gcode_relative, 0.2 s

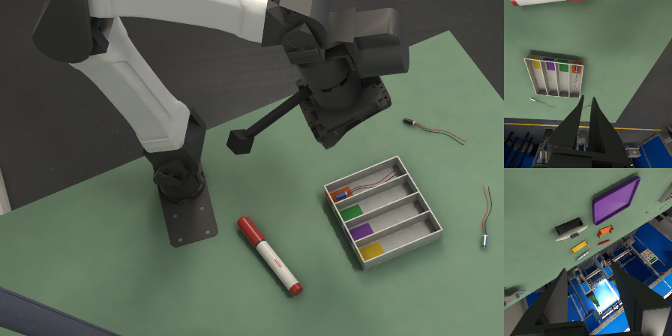R 312 -340 117, 62 46 -63, -24 88 41, 75. L 265 230 118, 24 8 -97, -7 100 6, 15. Camera 148 -327 953, 2 55 -84, 96 -24 -14

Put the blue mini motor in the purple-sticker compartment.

T2 G91 G1 X4.1 Y-20.5 Z-25.9 A-1.5 B-6.1 C1.7 S15.5
